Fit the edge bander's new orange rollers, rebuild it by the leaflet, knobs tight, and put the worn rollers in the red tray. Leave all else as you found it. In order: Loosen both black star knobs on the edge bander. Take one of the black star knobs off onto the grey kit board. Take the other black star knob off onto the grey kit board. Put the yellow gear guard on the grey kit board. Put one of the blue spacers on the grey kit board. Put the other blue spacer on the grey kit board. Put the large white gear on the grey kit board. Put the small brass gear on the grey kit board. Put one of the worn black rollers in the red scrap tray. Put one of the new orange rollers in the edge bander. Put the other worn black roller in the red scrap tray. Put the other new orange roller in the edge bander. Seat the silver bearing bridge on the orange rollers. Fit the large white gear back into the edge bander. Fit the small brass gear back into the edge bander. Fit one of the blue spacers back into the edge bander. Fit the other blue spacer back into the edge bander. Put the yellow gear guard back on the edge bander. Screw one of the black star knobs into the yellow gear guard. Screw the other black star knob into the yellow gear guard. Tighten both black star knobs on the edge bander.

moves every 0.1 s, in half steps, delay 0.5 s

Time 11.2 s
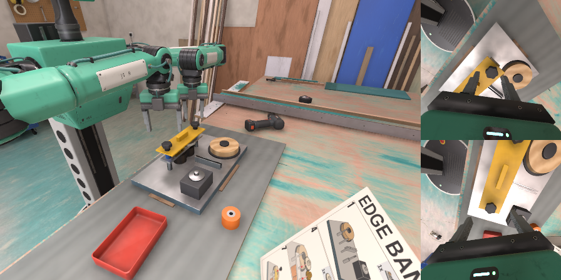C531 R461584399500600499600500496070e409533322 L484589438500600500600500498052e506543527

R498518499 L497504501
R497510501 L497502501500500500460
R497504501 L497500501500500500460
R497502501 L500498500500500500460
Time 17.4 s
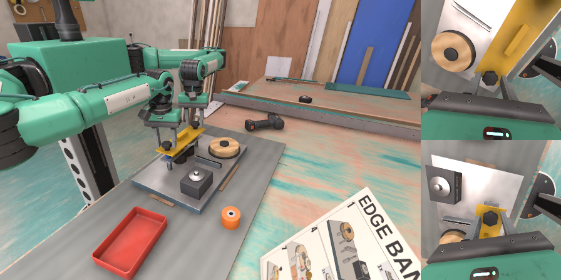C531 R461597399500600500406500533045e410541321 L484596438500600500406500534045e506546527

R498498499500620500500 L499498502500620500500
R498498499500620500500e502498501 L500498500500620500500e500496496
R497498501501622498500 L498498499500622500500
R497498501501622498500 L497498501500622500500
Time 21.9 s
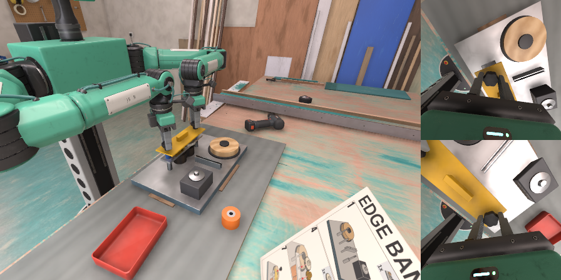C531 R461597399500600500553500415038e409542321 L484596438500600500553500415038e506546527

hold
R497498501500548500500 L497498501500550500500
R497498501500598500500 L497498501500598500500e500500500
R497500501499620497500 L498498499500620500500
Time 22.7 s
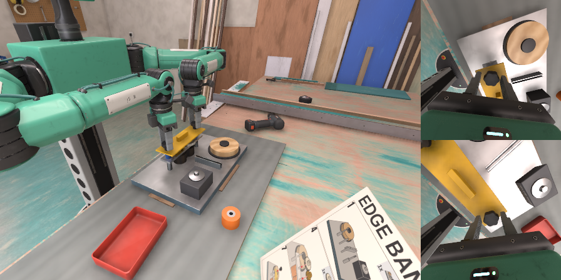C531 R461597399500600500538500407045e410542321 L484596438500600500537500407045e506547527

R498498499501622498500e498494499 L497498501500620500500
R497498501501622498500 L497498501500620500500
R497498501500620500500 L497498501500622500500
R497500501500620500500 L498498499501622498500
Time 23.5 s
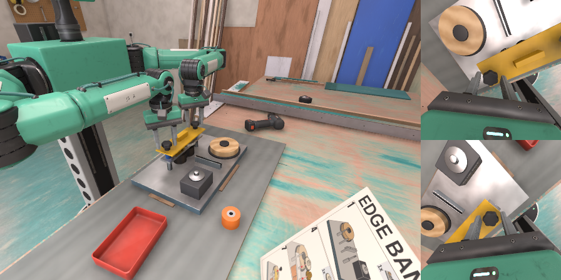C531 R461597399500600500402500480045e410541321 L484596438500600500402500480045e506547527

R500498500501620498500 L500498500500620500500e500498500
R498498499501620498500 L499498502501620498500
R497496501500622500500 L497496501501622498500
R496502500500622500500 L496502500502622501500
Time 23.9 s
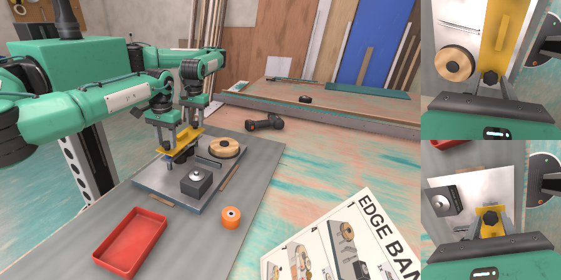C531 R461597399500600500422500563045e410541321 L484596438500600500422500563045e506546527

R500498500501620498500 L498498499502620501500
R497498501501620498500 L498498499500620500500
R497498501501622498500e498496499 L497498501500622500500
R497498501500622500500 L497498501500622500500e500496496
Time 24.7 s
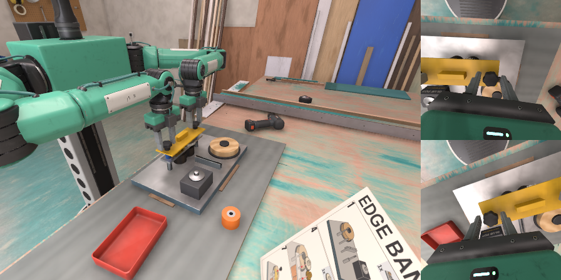C531 R461597399500600500576500565045e410540321 L484596438500600500576500565045e506547527

R498498499500506500460 L497498501501506498461
R496498500500500500490 L496498500500500500500
R497498501500500500490
R497498501500500500490
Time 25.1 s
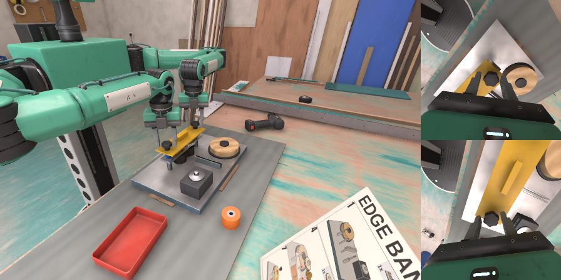C531 R461597399500600500600500500045e409539321 L484596438500600500600500500045e506547527

hold
hold
hold
hold
R496498500500450500500 L496498500500450500500
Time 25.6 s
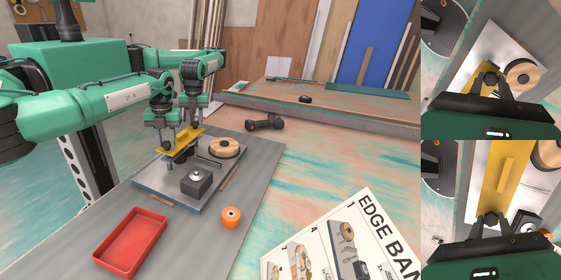C531 R461597399500600500600500495034e410539321 L484596438500600500600500495034e506546527

R496498500499402502500 L496498500500402500500
R497498501499380502500e502500501 L496498500500380500500e500498500
R497498501499378502500 L496498500500378500500
R497498501499378502500 L497498501500378500500
R497498501497378501500 L497498501500378500500
R497498501497378501500e503500502 L497498501498378499500e501498498
R497498501497378501500 L497498501498378499500
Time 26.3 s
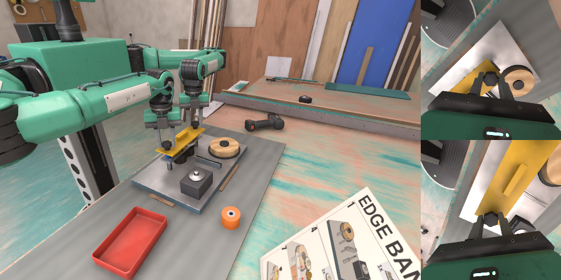C531 R461597399500600500592500538034e409540321 L484596438500600500592500538034e506547527

R497498501497378501500 L497498501500380500500
R497498501497378501500e506500506 L496498502500380500500
R499498502497378501500 L496498502498378499500
R499498502497380501500 L496498502500378500500
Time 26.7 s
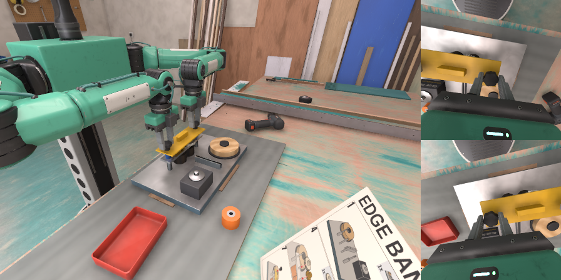C531 R461597399501600500529499596034e409540321 L484596438500600500529500596034e506546527

R498498503497380501500 L496498502500378500500
R498498503498378499500e503500502 L496498502498378499500e501496498
R498498503500378500500 L496498502498378499500
R496498502500378500500 L495498504500380500500
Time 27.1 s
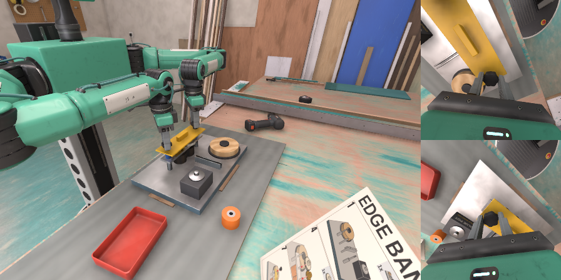C531 R461597399500600501445500583034e409541321 L484596437500600500445500584034e506546527

R496498502500378500500e500502500 L495498504500380500500
R496498502500378500500 L495498504501378498500
R496498502500378500500 L495498504500378500500
R496498502499378502500e502502501 L495498504502378501500e500500496
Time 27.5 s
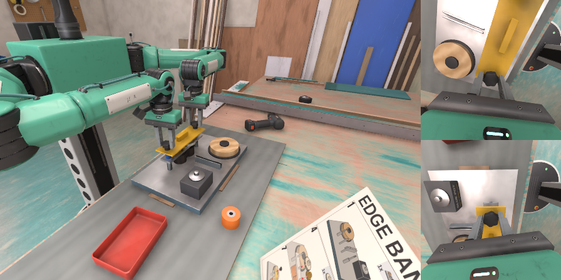C531 R461597399500600500401500511034e410541321 L484596437500600500401500511034e506546527

R496498502499378502500 L494498503502378501500
R496498502499378502500 L494498503500378500500
R495498501499380502500e502502501 L494498503500380500500
R495498501497386501500 L494498503499386502500
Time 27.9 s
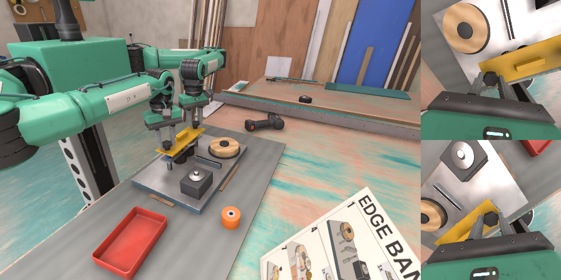C531 R461597399500600500428500431034e409542321 L484596437500600499428500431034e506547527

R495498501497414501500 L495498501499416502500
R495498501497450501514 L495498501499450502515
R495498501497480501511 L495498501500478500511
R496498500498494499500
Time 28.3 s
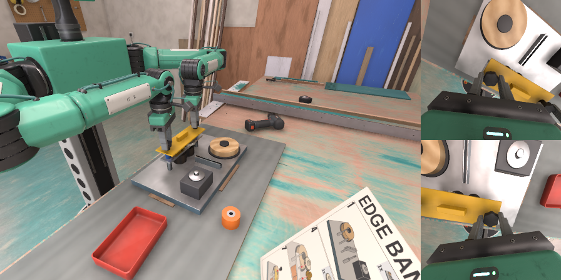C531 R461597399500600500508500400034e409542321 L485596438501600500508500400034e506546527

hold
hold
hold
hold
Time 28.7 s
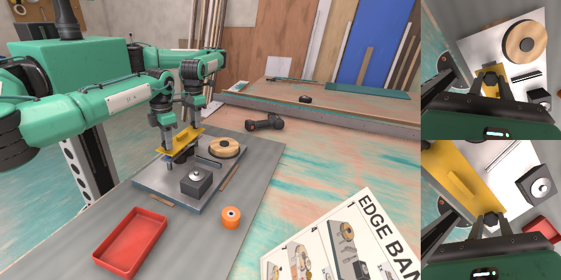C531 R461597399500600500557500418048e410542321 L484595438500600500557500418049e506547527

hold
hold
hold
R499498502500548500500 L497498501500548500500e500496500
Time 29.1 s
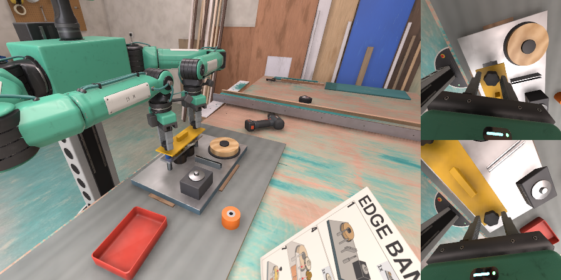C531 R461597399500600499558499418045e410542321 L484596438500600500558500418045e506547527

R499498502500598500500 L497498501500598500500
R497498501501620498500 L497498501500620500500
R497500501501620498500e498496499 L497500501500620500500
R498498499501622498500 L498498499500622500500e500498496
R498498499501622498500 L498498499500622500500
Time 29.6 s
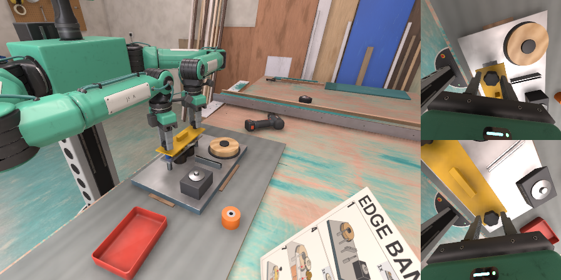C531 R461596399500600499548499412045e410542321 L484596438500600500547500412045e506546527

R498496499501622498500 L497496501500622500500
R497498501500622500500e502498501 L497498501500622500500
R497498501500622500500 L499498502501622498500
R499498502501622498500 L499498502501622498500
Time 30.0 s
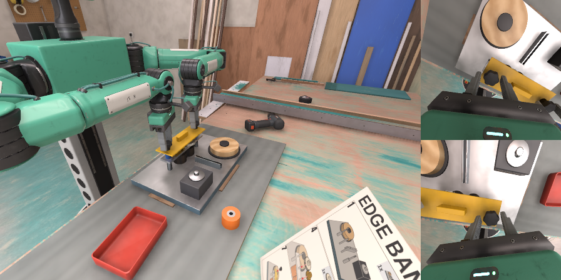C531 R461597399500600499463500407045e410541321 L484596438500600500463500407045e506547527

R497500501501620498500e500502500 L497498501500620500500e500500500
R498498499500620500500 L497498498500620500500
R498498499500620500500e500492500 L498498499500620500500
R497500501501622498500 L497500501500622500500e500500500
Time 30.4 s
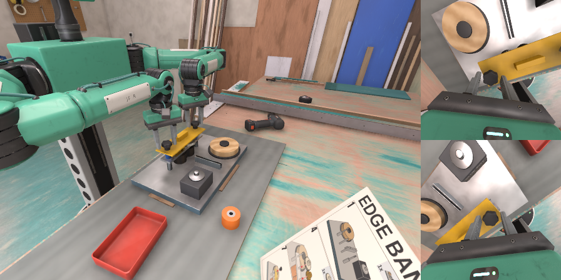C531 R461596399500600500405500470045e410541321 L484595438500600500405500470045e506546527

R497498501501622498500 L499498502500622500500
R497498501500622500500 L497498501500622500500
R497500501500622500500 L498498499502622501500
R497500501501622498500 L498498499503622499500
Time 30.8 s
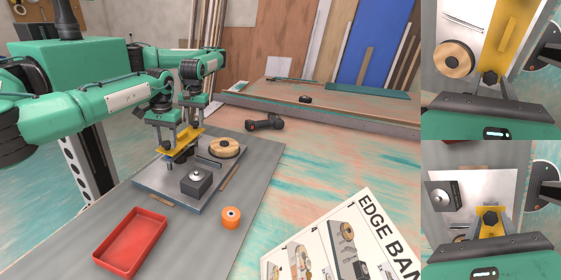C531 R461596399500600500415500553045e410540321 L484595438500600500415500553045e506547527

R497498501501622498500e500494500 L497498501500622500500e500498496
R498498499501620498500 L497498501500622500500
R499498502500620500500 L499498502500620500500
R497498501501622498500 L497498501500620500500
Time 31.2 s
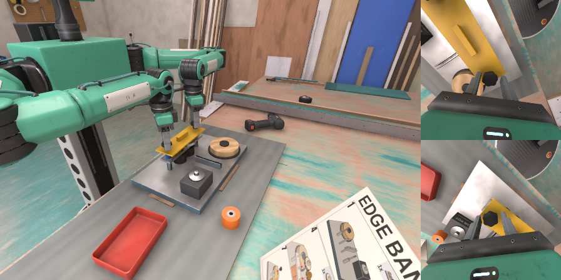C531 R461597399500600499487501599045e410540321 L484595438500600500487500599045e506547527

R498498499501622498500e500498500 L498500499500622500500e501498498
R498498499501616498500 L498498499500616500500
R497498501500584500500 L497498501501584498500
R497498501500548500460 L497498501501548498460
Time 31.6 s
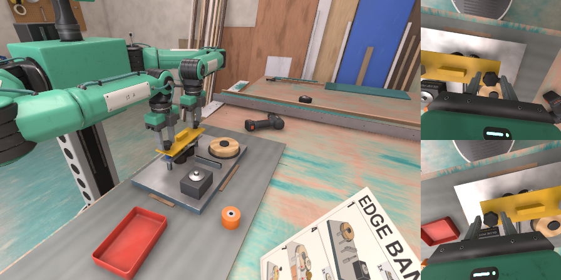C531 R461597399500600499568500573045e410539322 L484595438500600500568500573045e506547527

R497498501500520500460 L497498501500520500460
R497498501500506500465 L496498500500506500465
hold
hold
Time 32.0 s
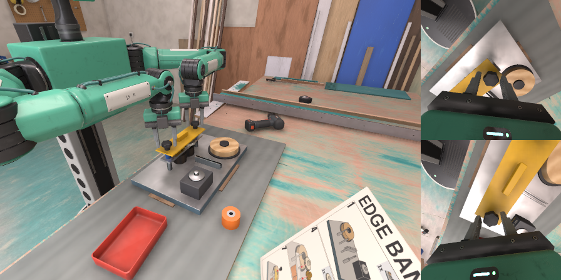C531 R461597399500600499600500504045e410539322 L484595438500600500600500504045e506546527

hold
R497498501500450500500 L496498500499450502500
R497498501500402500500e500502500 L496498500499402502500
R497498501500380500500 L496498500500380500500
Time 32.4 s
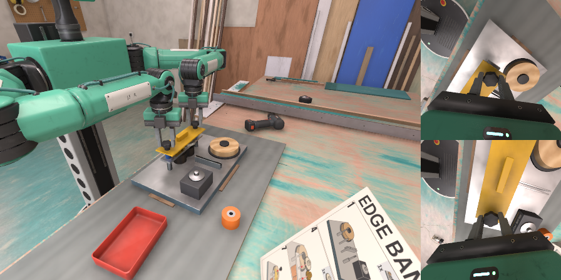C531 R461597399500600499600500495034e410539322 L484596438501600500600499495034e506546527

R497498501500380500500 L496498500500378500500e501500498
R497498501499380502500 L497498501499378502500
R497498501499378502500e502502501 L497498501498378499500
R497498501499378502500 L497498501498378499500
R497498501499378502500 L497498501498380499500e501498503
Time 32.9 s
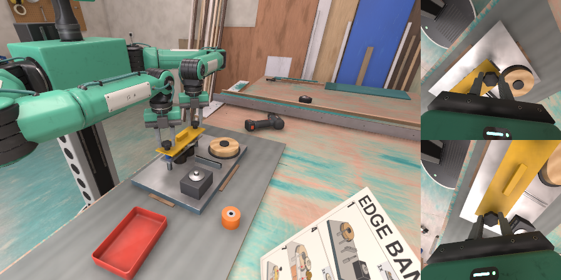C531 R461597399500600499592500539034e410539321 L484596438500600500592500538034e506547527

R499498502497378501500 L499498502497378501500
R499498502497378501500 L499498502498378499500
R499498502497380501500e503500502 L498498503498378499500e501500503
R499498502497378501500 L498498503498378499500
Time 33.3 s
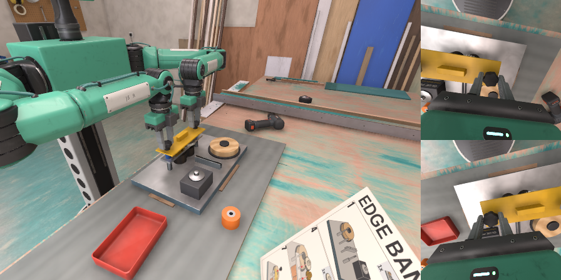C531 R461596399500600500529500596034e409540321 L484595438500600500529499596034e506546527

R498498503498378499500 L498498503498378499500
R498498503500378500500e500498500 L497498505498378499500
R498498503500378500500 L497498505499380497500e499498497
R498498503500378500500 L497498505501380498500
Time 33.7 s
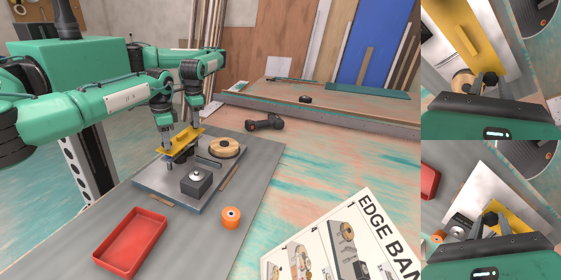C531 R461596399500600500445500584034e409541321 L484595437500600501445499584034e506546527

R498498503500378500500 L497498505501380498500
R495498504499378502500 L494498506501378498500e500498496
R495498504499378502500 L494498506503378499500e502496501
R495498504499378502500 L494498506502378501500e500498496
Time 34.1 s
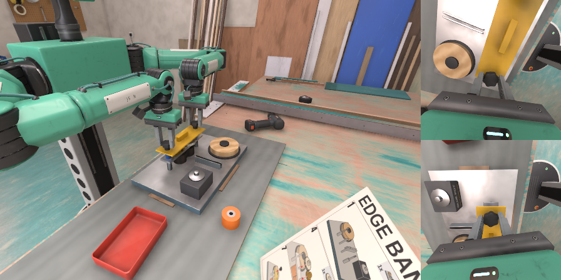C531 R461596399500600500401500511034e410540321 L484595437499600499401500511034e506547527

R495498504499378502500 L493498505502378501500e501500498
R496498502499380502500 L493498505502380501500e501500498
R495498501497378501500 L494498503502380501500e501498494
R495498501497384501500 L494498503502386501500
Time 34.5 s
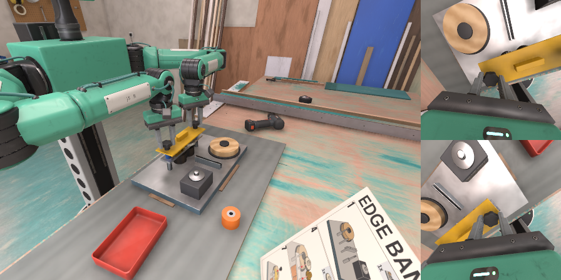C531 R461596399500600500436500423034e409541321 L485595437500600499436500423034e506546527

R495498501497416501500 L492498502500416500500
R495498501497452501515 L492498502500452500514
R495498501498478499511 L493498500499478502511
Re500492500 L495498501
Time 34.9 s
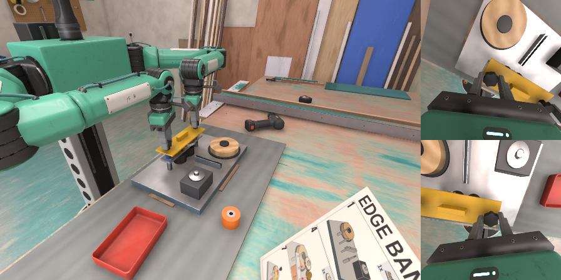C531 R461596399500600500507500400034e409541321 L485595438501600500507500400034e506545527

R498500499500500500500
hold
hold
hold
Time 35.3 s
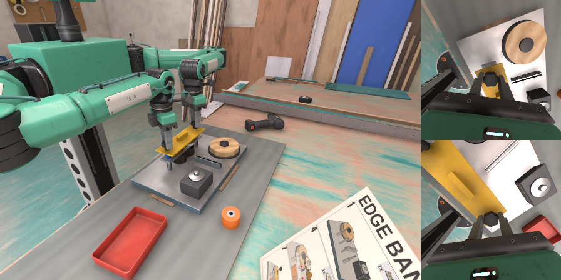C531 R461596399500600500557500418047e410542321 L484595438501600500557500418048e506546527

hold
R497498501500550500500 L497498501500550500500
R500498500500598500500 L498498499503598499500
R500498500500620500500 L498498499503620499500
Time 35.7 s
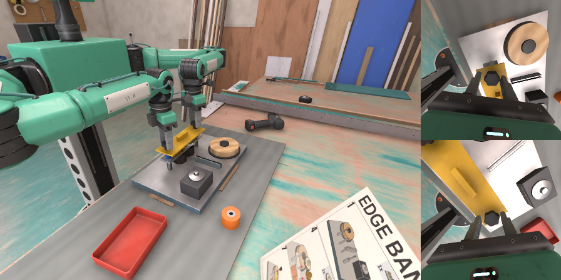C531 R461596399500600500558500418045e410541321 L484595438500600500558500418045e506546528

R498498499501622498500e500498500 L498498499500622500500e500498496
R497498501501622498500 L497498501499624502500
R497498501500624500500 L497498501500624500500
R497498501500624500500e502500501 L497498501500622500500
